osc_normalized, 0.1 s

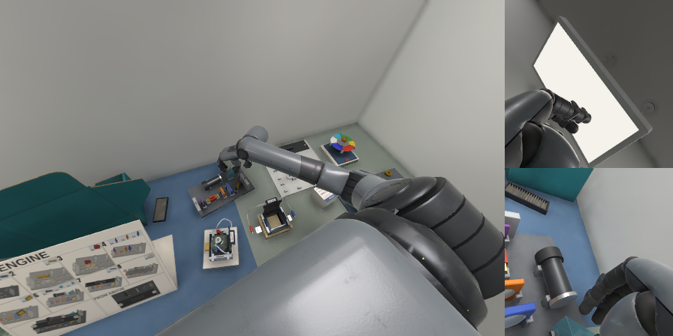R 562 -187 926, -2 2 -100, 72 70 0, 32, tips 17 22 124, 26 71 125, 6 71 125, -13 40 67. L 369 298 1713, 26 -60 76, -39 -78 -48, 96, tips 17 13 122, 29 -106 123, 6 -107 125, -18 -107 121. Base. Head -30 54. Camera 114 -36 1576, 51 -29 -81, -50 -87 0

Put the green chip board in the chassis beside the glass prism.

[-0.034, -0.071, 0.073, -0.026, -0.017, 0.028, 0.33, 0.000, 0.000, 0.000, 0.000, 0.000, 0.000, 0.000, 0.000, 0.000, 0.000, 0.000, 0.000, 0.000, 0.000, 0.000, 0.000, 0.000, 0.000, -1.00, 0.000, 0.000, 0.000, 0.000, 0.000, 0.000, 0.000, 0.000, 0.000, 0.000, 0.000, 0.000, 0.000, 0.000, 0.000, 0.000, 0.000]
